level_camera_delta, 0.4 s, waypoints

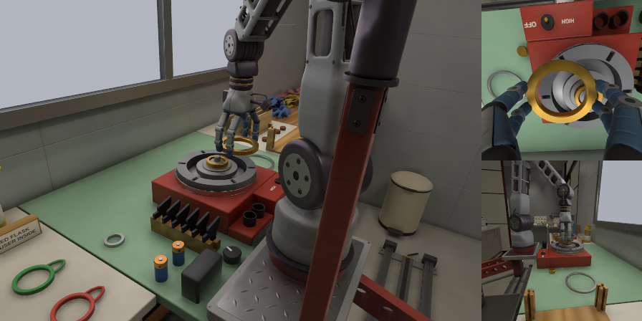R 13 325 799, 1 100 1, -56 1 -83, 101, tips 19 -59 147, 18 58 147, -18 57 147, -18 -58 147. Base. Camera 486, 3 43 90, 100 -6 0

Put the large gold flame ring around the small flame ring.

R447514468499494501485t500517501i500472501m500473500r500530500
